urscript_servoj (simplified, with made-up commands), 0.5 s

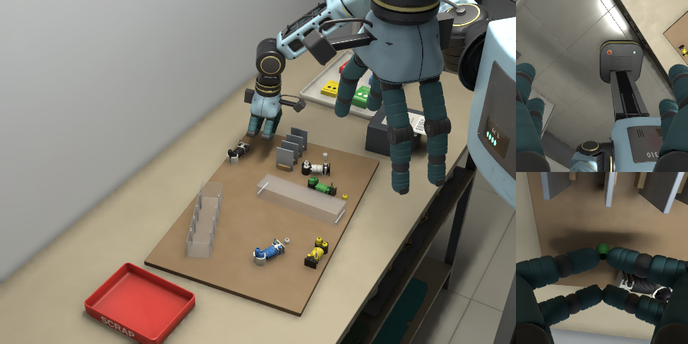R joints 69 94 -110 77 101 -47 -74, 304 -633 45, 6 -4 -100, 58 81 0, 4, tips 18 -9 109, 19 11 109, -19 7 108, -19 -7 108. L joints 155 10 -147 47 -24 115 -72, 462 197 634, 0 0 -100, 0 -100 0, 112, tips 19 66 131, 19 -66 131, -19 -66 131, -19 66 131. Torso joints 777. Base. Camera 766 705 1040, -25 -75 -61, -95 32 0
right: servoj([1.2061, 1.6356, -1.9143, 1.3513, 1.7573, -0.8188, -1.2942])
right: rq_move(245)
right: set_thumb([0.018, -0.009, 0.109])
right: set_index([0.019, 0.011, 0.109])
right: set_middle([-0.019, 0.007, 0.108])
right: set_ring([-0.019, -0.007, 0.108])
left: servoj([2.7132, 0.1752, -2.5582, 0.8149, -0.4106, 2.0087, -1.2617])
left: rq_move(0)
left: set_thumb([0.019, 0.066, 0.131])
left: set_index([0.019, -0.066, 0.131])
left: set_middle([-0.019, -0.066, 0.131])
left: set_ring([-0.019, 0.066, 0.131])
set_torso([0.777])
set_base([0.000, 0.000, 0.0000])

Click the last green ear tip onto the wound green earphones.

right: servoj([1.1897, 1.8130, -1.8195, 1.6807, 1.5552, -0.9172, -0.4827])
right: rq_move(252)
right: set_thumb([0.019, -0.009, 0.109])
right: set_index([0.019, 0.009, 0.108])
right: set_ring([-0.019, -0.006, 0.108])
left: servoj([2.7122, 0.1747, -2.5582, 0.8138, -0.4107, 2.0085, -1.2620])
set_base([0.000, 0.000, 0.0003])
